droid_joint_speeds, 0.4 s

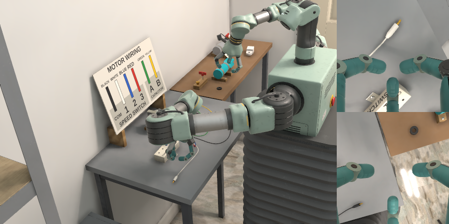R joints 117 64 -112 125 -128 96 -12, 465 -338 190, 33 -10 -94, -70 -69 -17, 60, tips 0 -37 139, 33 19 140, -33 19 139. L joints 89 40 -104 125 -152 122 125, 427 242 61, 15 35 -92, 14 92 37, 22, tips 0 19 132, 17 -9 132, -16 -10 133. Torso joints 383. Base. Camera -302 1339 1076, 48 -71 -52, -86 -51 -9

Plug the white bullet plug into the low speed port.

[0.01, 0.00, 0.00, 0.00, 0.00, 0.00, 0.00, 0.58, 0.000, 0.000, 0.000, 0.000, 0.000, 0.000, 0.000, 0.000, 0.000, 0.00, -0.15, -0.17, -0.26, 0.17, 0.14, 0.28, 0.84, 0.000, 0.000, 0.000, 0.000, 0.000, 0.000, 0.000, 0.000, 0.000, -0.001, 0.000, 0.000, 0.000]
